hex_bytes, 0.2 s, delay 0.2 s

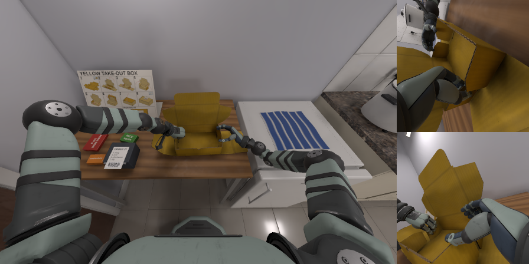R 111 550 421, -99 13 -6, -9 -25 96, 61, tips 14 4 105, 17 77 106, 3 77 105, -9 77 102. L -111 596 433, -18 91 37, -98 -13 -17, 0, tips 13 -31 104, 18 -42 106, 4 -43 105, -10 -43 102. Base. Head 0 52. Camera 633, 0 78 62, 100 0 0

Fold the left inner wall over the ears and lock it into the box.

8008008008008008002037FC7F27F48008008008008008007F38057FA800800800800800800FFF8008008008017EF8018007F38027FF7F2802800800800800800
